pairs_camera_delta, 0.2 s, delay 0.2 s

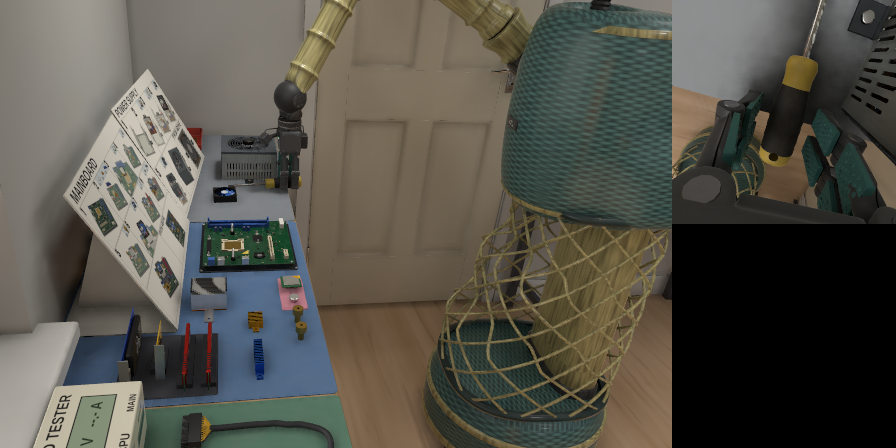R -134 -127 1581, -6 89 45, -18 -46 87, 52. Base. Camera 638, 7 -89 -45

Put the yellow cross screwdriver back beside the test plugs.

position x=+0 y=+0 z=-1 rotation rx=+0.0 ry=-0.4 rz=-0.2 grip=-47
